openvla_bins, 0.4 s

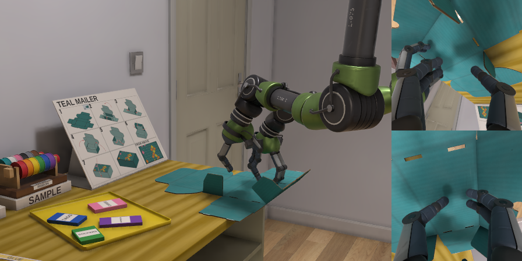R 219 153 1506, 5 99 10, 79 2 -61, 32, tips 0 -24 143, 12 25 145, -12 25 145. L 134 98 1433, 14 83 53, -96 25 -14, 53, tips 0 36 145, 12 -34 147, -12 -34 147. Base. Camera 478, 1 -98 -20

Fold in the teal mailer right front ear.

143 107 148 93 231 169 101 128 110 133 128 141 132 128 141 132 150 139 135 104 179 162 109 128 128 128 128 128 128 128 128 128 128 128 128
